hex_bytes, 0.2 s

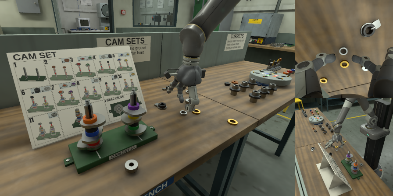R 164 316 610, -1 100 1, -19 -1 98, 44, tips 0 -35 158, 30 124 157, 0 33 160, -30 125 157. Camera 362, 1 43 90, 100 -3 0

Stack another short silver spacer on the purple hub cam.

7FF80082E800800800B60800800800800800800800800800800800800
